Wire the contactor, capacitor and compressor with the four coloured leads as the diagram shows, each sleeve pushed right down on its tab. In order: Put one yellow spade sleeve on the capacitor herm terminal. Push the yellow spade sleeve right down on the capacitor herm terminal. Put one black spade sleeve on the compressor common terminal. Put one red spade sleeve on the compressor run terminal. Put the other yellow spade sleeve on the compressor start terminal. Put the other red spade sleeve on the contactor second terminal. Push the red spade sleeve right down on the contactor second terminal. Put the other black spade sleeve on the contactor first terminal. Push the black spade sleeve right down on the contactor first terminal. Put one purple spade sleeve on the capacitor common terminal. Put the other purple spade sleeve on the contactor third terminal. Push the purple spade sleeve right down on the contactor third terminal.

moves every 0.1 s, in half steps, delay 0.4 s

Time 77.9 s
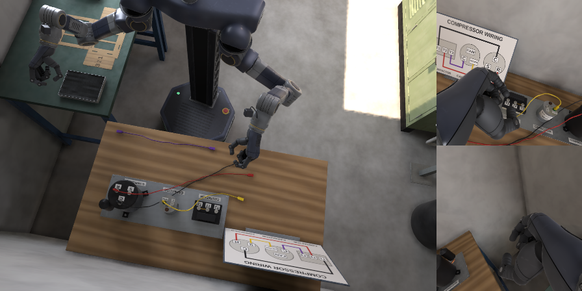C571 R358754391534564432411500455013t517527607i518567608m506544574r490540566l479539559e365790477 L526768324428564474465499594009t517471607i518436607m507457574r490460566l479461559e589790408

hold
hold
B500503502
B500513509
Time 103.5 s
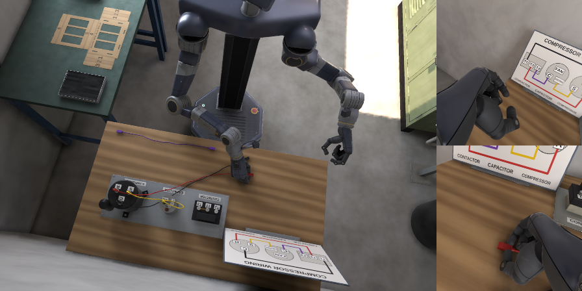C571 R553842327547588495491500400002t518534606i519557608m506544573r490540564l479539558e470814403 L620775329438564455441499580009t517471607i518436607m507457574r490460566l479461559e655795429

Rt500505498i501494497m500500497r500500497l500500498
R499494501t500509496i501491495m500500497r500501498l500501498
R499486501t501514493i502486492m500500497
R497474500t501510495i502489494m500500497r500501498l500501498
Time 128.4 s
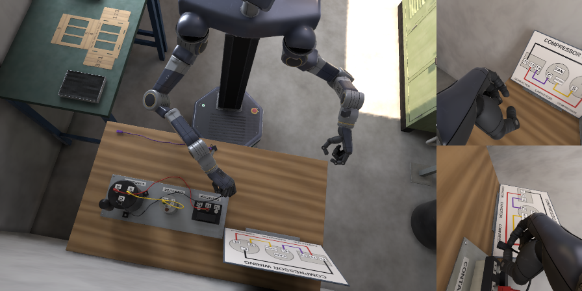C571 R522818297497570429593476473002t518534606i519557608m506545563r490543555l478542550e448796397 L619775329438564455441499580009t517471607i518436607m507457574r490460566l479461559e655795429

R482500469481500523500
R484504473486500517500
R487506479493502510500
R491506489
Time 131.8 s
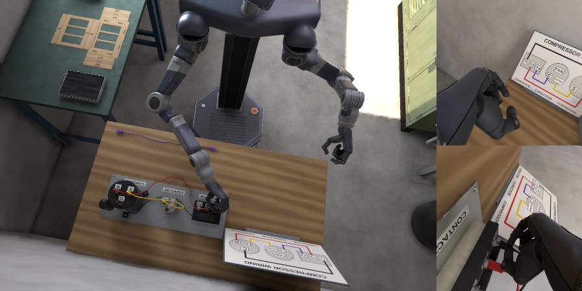C571 R514823282482544412597494477001t515536606i518559609m506545563r490543555l478542550e452796395 L620774330438564455441500580009t517471607i518436607m507457574r490460566l479461559e655795429

hold
hold
hold
R493514502501500501500t507517490i505477485
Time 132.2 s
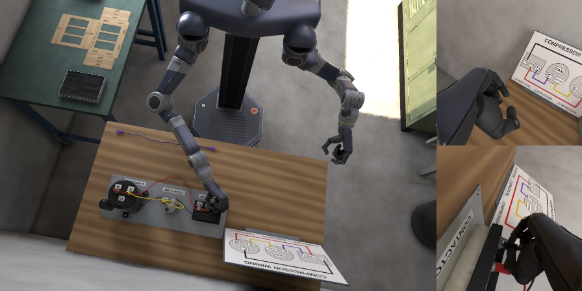C571 R514824282484544412597490477000t513539604i518561609m506545563r490543555l478542550e452797395 L620774329438564455441500580009t517471607i518436607m507457574r490460566l479461559e655795429

R497506503500500500500t502505498i501492497
R497504503t500499500i500501500
Rt500498500i500503500
R496502502t500496500i500504500
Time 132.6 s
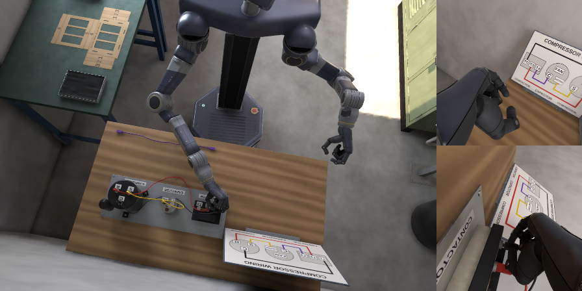C571 R514824283484544412597490477000t512539604i518561609m506545563r490543555l478542550e452797396 L620774329438564455441500580009t517471607i518436607m507457574r490460566l479461559e655795429

Ri500503500
Rt500496501
Rt500497501
Rt500497501
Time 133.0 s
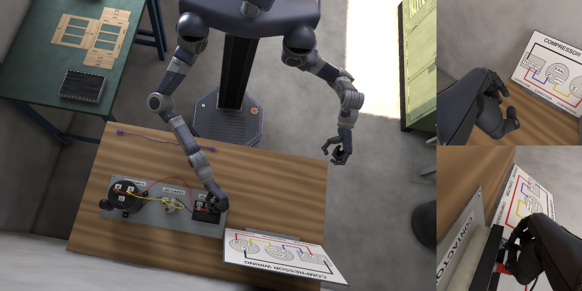C571 R514825283484544412597490477001t512538604i518562609m506545563r490543555l478542550e452798396 L619775329438564455441499580009t517471607i518436607m507457574r490460566l479461559e655795429

R497498500
R500490500500504503500
R499482499502510507500
R500480500503514508500
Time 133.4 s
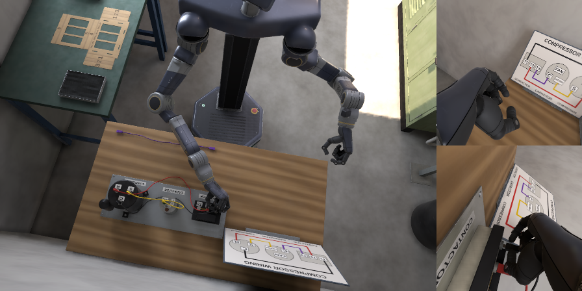C571 R514825283484544412597490477005t512535603i518565609m506545563r490543555l478542550e452798396 L620775329438564455441499580009t517471607i518436607m507457574r490460566l479461559e655795429

R497480500503516508500t499499500
R496478502502516510500t501499501i500499499m500499503r500498502l500498502
R493480502502514510500t503499502m500499507r500499504l500499503
R494486503t504499502i500498499m500498507r500498507l501498506
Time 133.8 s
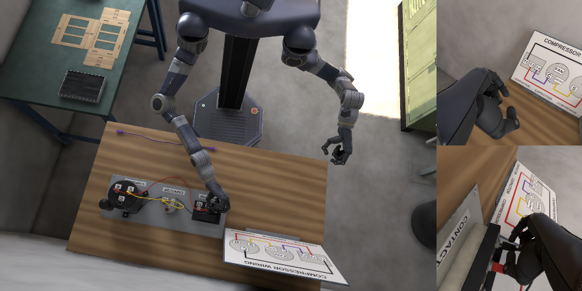C571 R514822282476544414595494470007t512533604i518565609m506545563r490543555l478542550e458803397 L619775329438564455441499580009t517471607i518436607m507457574r490460566l479461559e655795429

Rt504499501m500500506l500500504
R497498503500502500500m500500505r500500504l500500502
Rr500500502l500500502
Rr500500502
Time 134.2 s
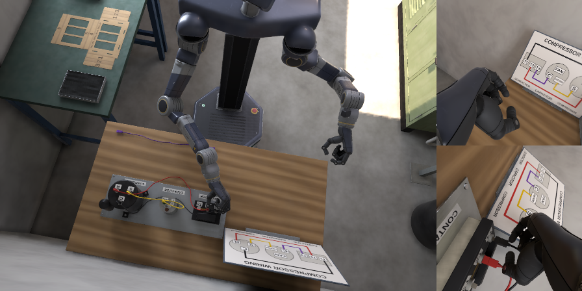C571 R513818282465544417592501462007t515532606i518564609m506543569r490542560l478541554e462805396 L620775329438564455441499580009t517471607i518436607m507457574r490460566l479461559e655795429

Rt501504500i501495499r500499503l501499503
R500498500499500499500i501494499
Rt500504500
Ri500495500
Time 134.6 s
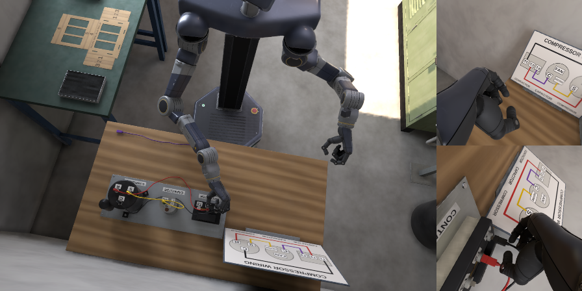C571 R513818282465544417592501461007t517531606i518563608m506543574r490541564l478540557e462805396 L620775329438564455441499580009t517471607i518436607m507457574r490460566l479461559e655795429

R499498501t500502500i500495500
Rt500502500i500495500
Rt500502500i501495500
Rt500503500i501495499
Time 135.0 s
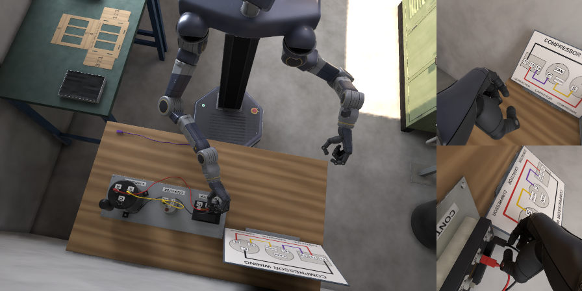C571 R513818282465544417592500461000t517535606i519557608m506543574r490540566l479539559e463805396 L620775329438564455441499580009t517471607i518436607m507457574r490460566l479461559e655795429

Rt500504500i501495499
R499502501t500505500
R499504501t500501499i500499499
R497514503t502511493i502490492m500500499r500500498l500500499
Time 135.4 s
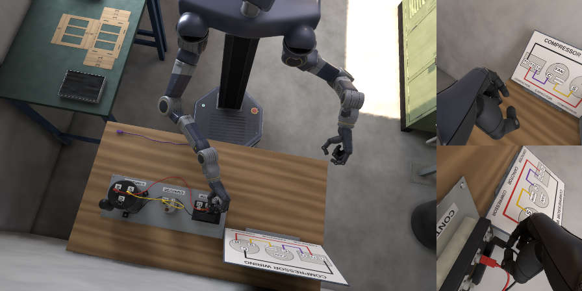C571 R513818282465544417592500461000t517537607i519552609m506543574r490540566l479539559e463805396 L620775329438564455441499580009t517471607i518436607m507457574r490460566l479461559e655795429

R494524503t503521485i504481484m500500497r500500497l500500497
R493534504t506529477i507474476
R492544506503500500500t505527478m500500497r500500497l501501497
R490552504t505525480i506476479m500500497r500500497
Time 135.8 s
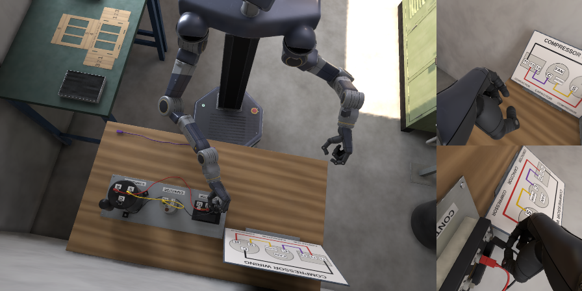C571 R513818282465543417592500461000t517538607i519551608m506543574r490540566l479539559e463805396 L620774329438564455441499580009t517471607i518436607m507457574r490460566l479461559e655795429

R490560504m500500497l501501498
R490556504m500500497r500500497l500500498
R490556504m500500497l500500498
Rm500500497r500501497l500500498
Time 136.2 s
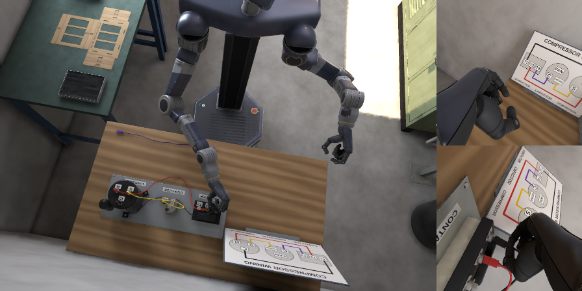C571 R513819282466541415592498462000t517542605i519550606m507543570r490540562l479540555e463806398 L620774330438564455441500580009t517471607i518436607m507457574r490460566l479461559e655795429

Rm500500497l500501498
Rr500501498
R490558504m500501498l500501499
R492562506r499501499l500501499
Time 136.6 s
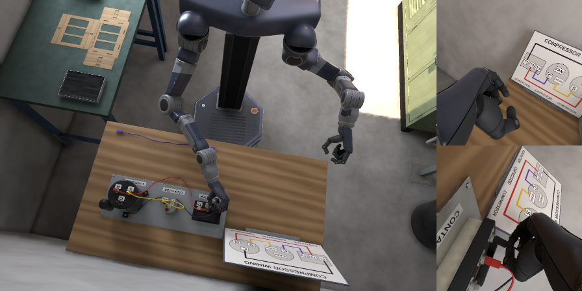C571 R513820282467541415593497462000t517542605i519551607m507543566r490540559l479540553e463806398 L620774330438564454441500580009t517471607i518436607m507457574r490460566l479461559e655795429

R492564506m500501499r499501499
R493568504
Rr500501499
hold
hold
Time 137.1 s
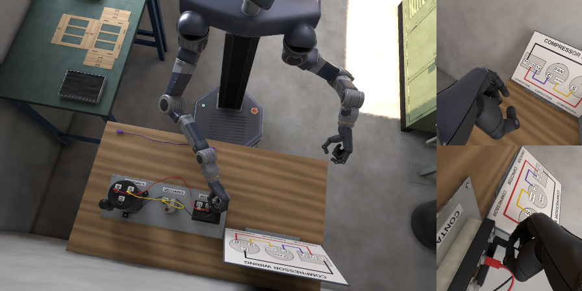C571 R513820282467541415593497462000t517542605i519551607m507544563r490542557l478542551e463807398 L620774330438564454441500580009t517471607i518436607m507457574r490460566l479461559e655795429

R490570504
R490572504
R492576506
R493578504
R497506494501500499500
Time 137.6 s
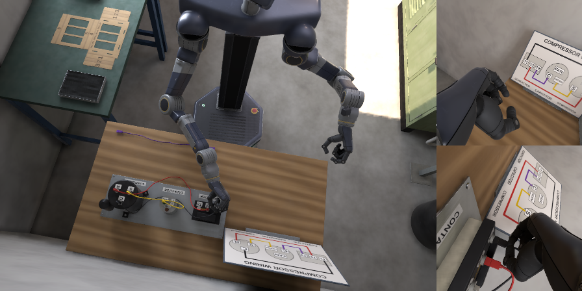C571 R513820282467540415593497462000t517542605i519551606m507545563r490543556l478542551e463807398 L620774330438564454441500580009t517471607i518436607m507457574r490460566l479461559e655795429

L497504492
Rt506525479
R496506504499500501500i507475478
hold
hold
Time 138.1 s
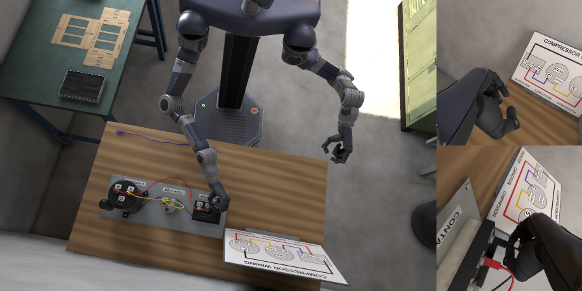C571 R513819281467542415593497462000t517542605i519551607m507545563r490543556l478542551e463806397 L620775329438564455441500580009t517471607i518436607m507457574r490460566l479461559e655795429

hold
hold
hold
R496506502
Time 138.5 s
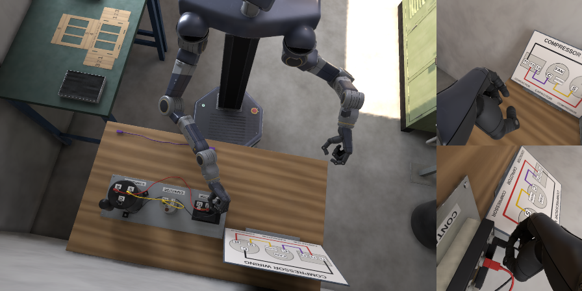C571 R513819281467541415593497463000t517542605i519551607m507545563r490543556l478542551e463806397 L620774329438564455441500580009t517471607i518436607m507457574r490460566l479461559e655795429

hold
R497504500
R497504500499500501500
R499504501
R499502501
hold
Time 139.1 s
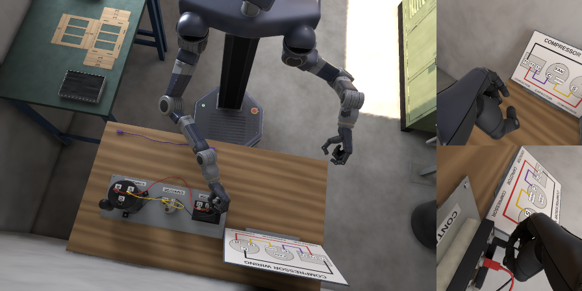C571 R513819281467541415593497463000t517542605i519551607m507545563r490543556l478542551e463806397 L620775329438564455441499580009t517471607i518436607m507457574r490460566l479461559e655795429

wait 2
Ri506475478
Rt504518487i504482486m500500502r500499502l500499501
Rt502503497i501498496m500500504r500499503l501498505
Rt501491501i499511501m500498508r500498508l501497506
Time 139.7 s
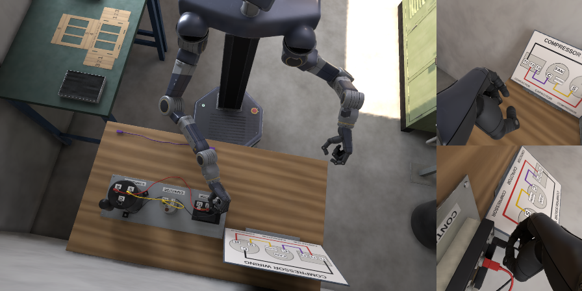C571 R513819281467540414593497463000t517542605i519551607m507545563r490543556l478542551e463807397 L620775329438564455441499580009t517471607i518436607m507457574r490460566l479461559e655795429

Rt500488501i498513501m499499509r500499505l501498506
Rt502489502i498512502l500499504
Rt500494501i499505501r500500502
Rt500499500i500501500r500500502l500500502
Rt500501500i500499500m500500501r500500502
Rr500500502
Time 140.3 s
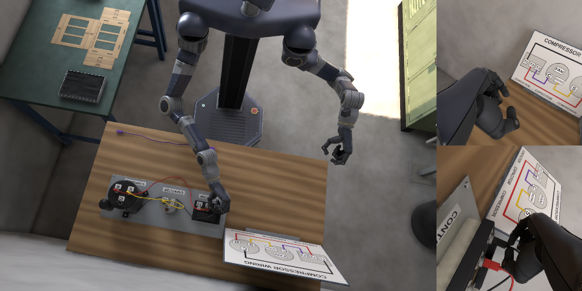C571 R513820281467540415593497463004t517533606i518561607m506543572r490541563l479539557e463807397 L620775329438564455441499580009t517471607i518436607m507457574r490460566l479461559e655795429

Ri500499500
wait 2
R500498508t500499500i500501500
R503498517
R506498525
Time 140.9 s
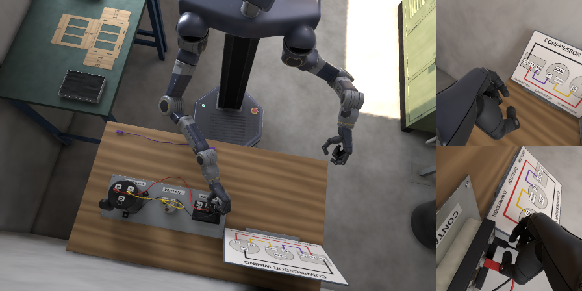C571 R513820281467540415593497463008t518530607i518564608m506543574r490541566l478539560e464807398 L620775329438564455441499580009t517471607i518436607m507457574r490460566l479461559e655795429

R508496535
R505492547
R500488552500500497500
R487484546501500484500
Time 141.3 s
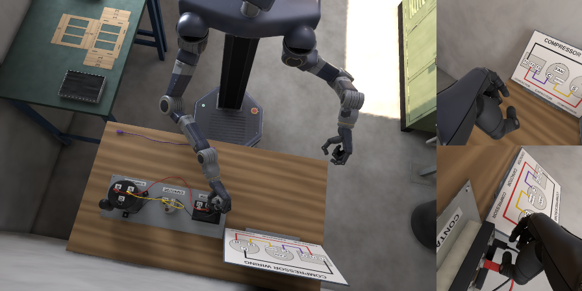C571 R514820284467540414593497463009t518529607i518565608m506543574r490541566l478539560e464809400 L620775329438564455441499580009t517471607i518436607m507457574r490460566l479461559e655795429

R478482534504500473500
R472482529505502466500
R471480525506502464500
R469478523506500464500
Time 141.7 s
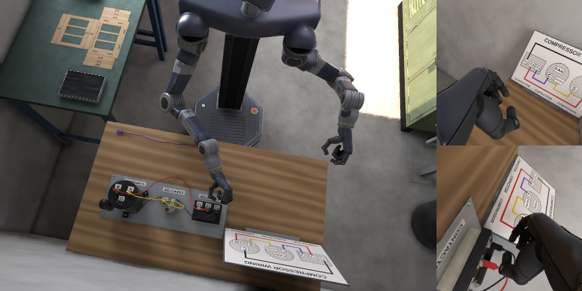C571 R515817294469542415593492463010t518529607i518565608m506543574r490541566l478539560e462814407 L620775329438564455441499580009t517471607i518436607m507457574r490460566l479461559e655795429

R468478522506500464500
R467478523509502464500
R467480523509502464500
R467480523511502466500
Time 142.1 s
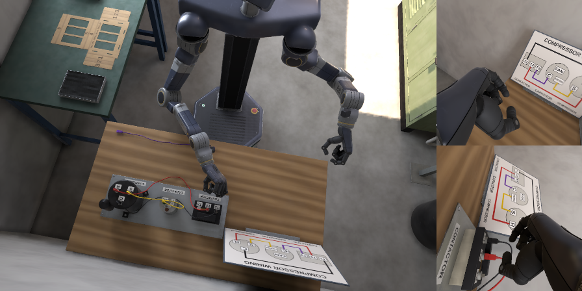C571 R509813299481552417587470461010t518529607i518565608m506543574r490541566l478539560e457816414 L619775329438564455441499580009t517471607i518436607m507457574r490460566l479461559e655795429

R465478522511504466500
R465478522512504467500
R464478523513504466500
R464478523515504467500
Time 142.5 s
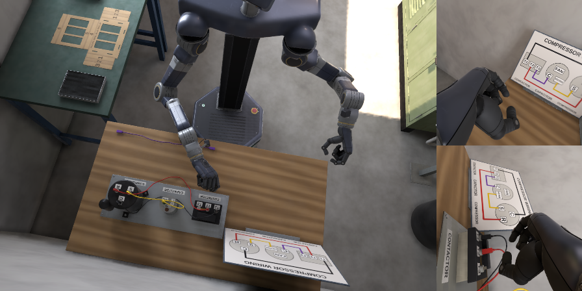C571 R503809304495561421576450457010t518529607i518565608m506543574r490541566l478539560e453817420 L619775329438564455441499580009t517471607i518436607m507457574r490460566l479461559e655795429

R464478523515504467500
R462478522515506467500
R461478523516506469500
R461476523518508470500
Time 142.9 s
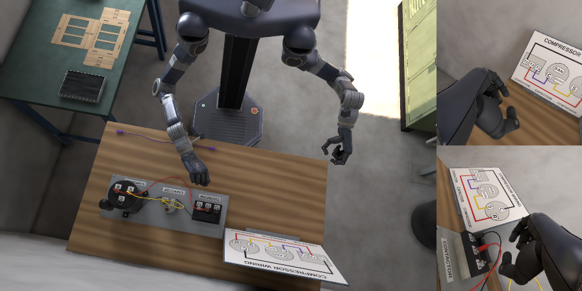C571 R496805309510568427559437450010t518529607i518565608m506543574r490541566l478539560e451818425 L619775329438564455441499580009t517471607i518436607m507457574r490460566l479461559e655795429

R461476523518508470500
R462478525518508470500
R461478523519510471500e487496510
R461478523519510471500
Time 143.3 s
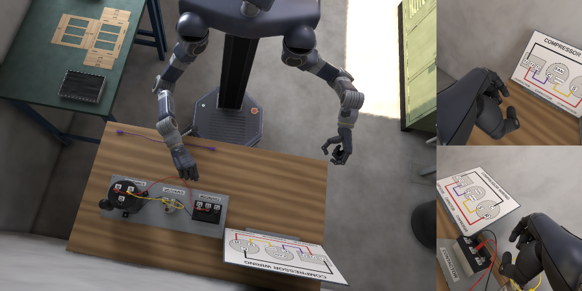C571 R488800314523572435540432439010t518529607i518565608m506543574r490541566l478539560e451819429 L619775329438564455441499580009t517471607i518436607m507457574r490460566l479461559e655795429

R461478523519510471500
R460476525521512473500
R460476525519514474500
R460478525518514476500
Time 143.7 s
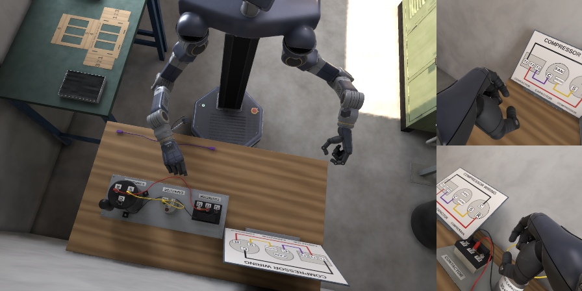C571 R480795320536574443519434427010t518529607i518565608m506543574r490541566l478539560e449818431 L619775329438564455441499580009t517471606i518436607m507457574r490460566l479461559e655795429

R462480525519514477500
R462478525519516477500
R461478523519518477500
R461478526519518477500
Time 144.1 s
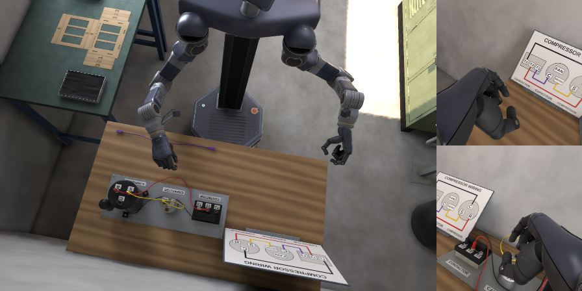C571 R472791325546573449499444417010t518529607i518565608m506543574r490541566l478539560e447818432 L619775329438564455441499580009t517471607i518436607m507457574r490460566l479461559e655795429

R461478526518520478500
R461480523518522478500e479486505
R462480525518522478500
R461480526518522481500
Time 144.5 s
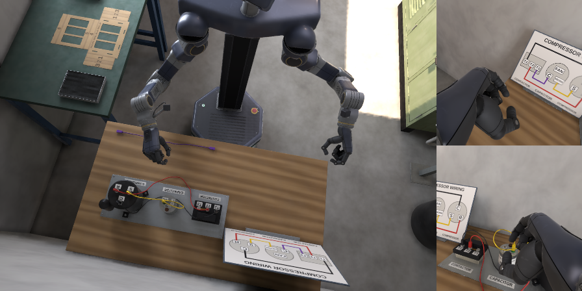C571 R463786331553571453478458412010t518529607i518565608m506543574r490541566l478539560e444816433 L619775329438564455441499580009t517471607i518436607m507457574r490460566l479461559e655795429

R461480526517524483500
R464480526514526483500
R462482528514528483500
R461482526514528483500
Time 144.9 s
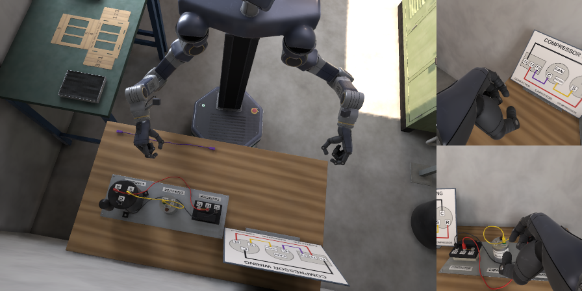C571 R455781336556569453458476413010t518529607i518565608m506543574r490541566l478539560e440813434 L619775329438564455441499580009t517471607i518436607m507457574r490460566l479461559e655795429

R462484525512528484500
R465486525510524487500
R471492522505518491500
R479498516501510496500
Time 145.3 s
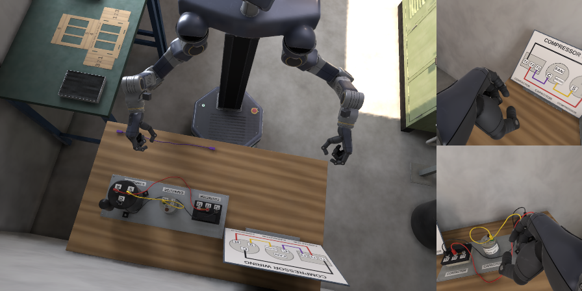C571 R446777341555566449438492422010t518529607i518565608m506543574r490541566l478539560e437810434 L619775329438564455441499580009t517471607i518436607m507457574r490460566l479461559e655795429

R486502512501504499500
hold
R497500503
hold
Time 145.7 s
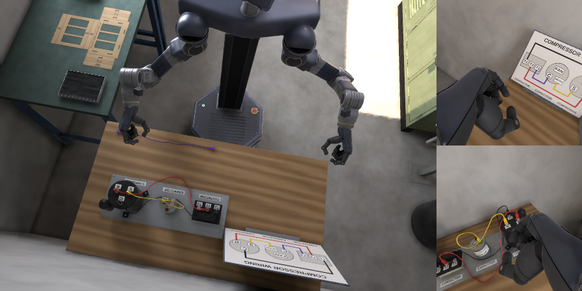C571 R440776346552565444427500432010t518529607i518565608m506543574r490541566l478539560e435809435 L619775329438564455441500580009t517471607i518436607m507457574r490460566l479461559e655795429

hold
R501500501
hold
B500500496
B500501485
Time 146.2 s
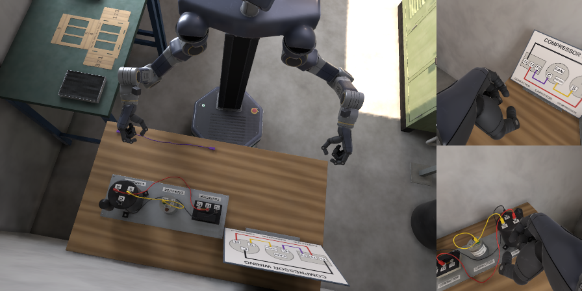C571 R439776346552565444427500432010t518529607i518565608m506543574r490541566l478539560e435809436 L619775329438564455441500580009t517471607i518436607m507457574r490460566l479461559e655795429

B499503469
B499504454
B499505443
B499505436
B498505433
B498505434
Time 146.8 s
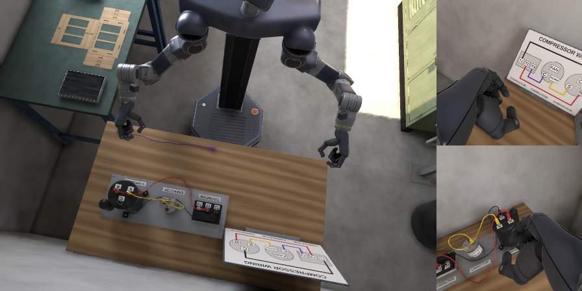C571 R432776353548565441422501437010t518529607i518565608m506543574r490541566l478539560e435809445 L611775324435564459446499584009t517471606i518436607m507457574r490460566l479461559e652795419

B499505439
B499505448
B499504461
B499502476
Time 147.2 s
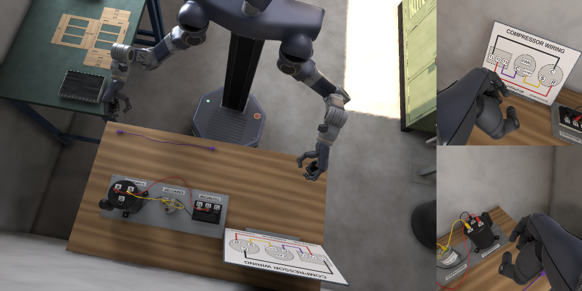C571 R415776377536565433411500454010t518529607i518565608m506543574r490541566l478539560e436809467 L585775313429564473464499593009t517471607i518436607m507457574r490460566l479461559e644795398

B500500490
hold
hold
hold
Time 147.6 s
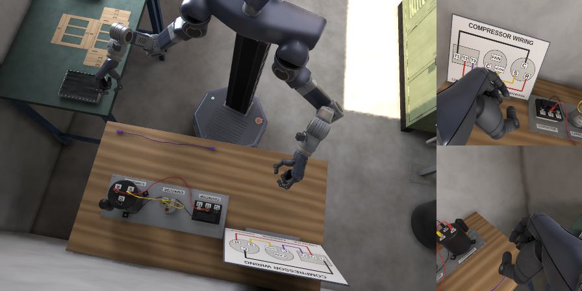C571 R406776396525565428406500467010t518529607i518565608m506543574r490541566l478539560e439809481 L565775309425564483478499597009t517471607i518436607m507457574r490460566l479461559e637795386

hold
R503498503
R510498498t500498500i500502500
R520498494
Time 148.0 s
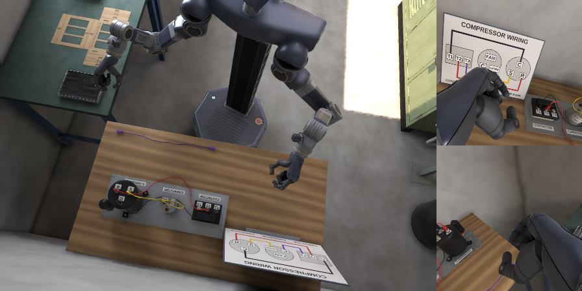C571 R405776398525565428405501468010t518529607i518565608m506543574r490541566l478539560e439809481 L563775309425564484478500598009t517471607i518436607m507457574r490460566l479461559e636795386

R535504489
R549514483
R562526479
R573532476
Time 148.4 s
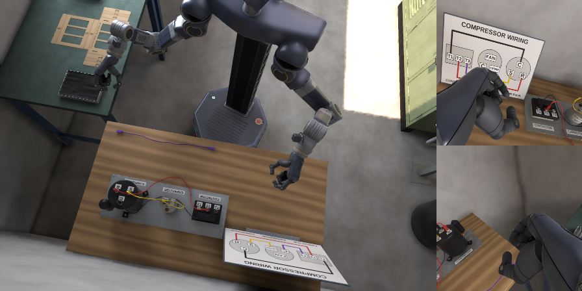C571 R407776397525565428405500468011t518528607i518566608m506543574r490541566l478539560e439809480 L563775309425564484478500598009t517471607i518436607m507457574r490460566l479461559e636795386

R581538473504494504500e532526489
R584542470510486510500e524518490
R583542468514480511500e517512485
R583544468516476512500e511508483
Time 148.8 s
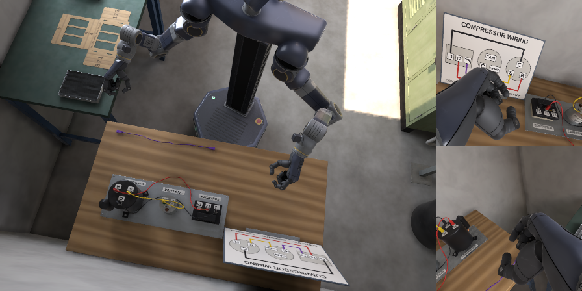C571 R418780393525565428405500468012t518528607i518567608m506543574r490541566l478539560e445815477 L563775309425564484478499598009t517471606i518436607m507457574r490460566l479461559e636795386

R584546467516474512500e511508483
R584546467516474510500e509506481
R583546468514474508500e508504480
R581548470511472508500e507506481
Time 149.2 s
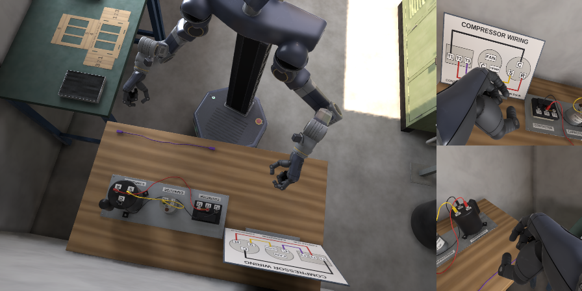C571 R437790386528572437410497457012t518528607i518567608m506543574r490541566l478539560e450818475 L563775309425564484478499598009t517471606i518436607m507457574r490460566l479461559e636795386

R581546470510470507500e505504480
R581548470511470505500e505502477
R581550470509470505500e507502479
R583550468507468504500
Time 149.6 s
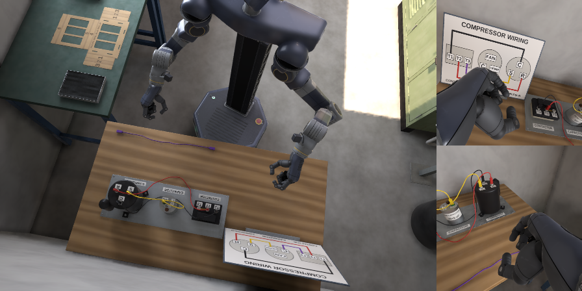C571 R456801378533581452421496439012t518528607i518567608m506543574r490541566l478539560e452820470 L564775309425564484478499598009t517471607i518436607m507457574r490460566l479461559e636795386

R580550469506466503500
R579550470506466503500
R577550471503466503500e499496475
R574548471501466501500e498494476
